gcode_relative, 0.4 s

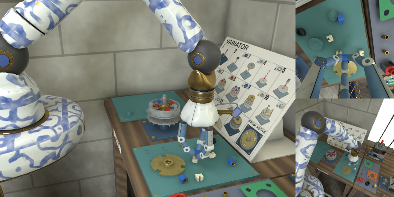R 499 -165 857, 0 0 -100, -76 -65 0, 10, tips 0 -14 147, 13 8 147, -9 5 146. Base. Camera 205 -702 1265, 26 88 -40, 96 -29 0

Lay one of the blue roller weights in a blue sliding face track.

G91 G1 X-14.1 Y73.5 Z43.0 A0.1 B0.1 C19.9 S0.0
M100 (thumb) 0.0 1.4 -1.2
M100 (index) -1.6 -2.1 -1.1
M100 (middle) 3.3 -0.4 -1.3
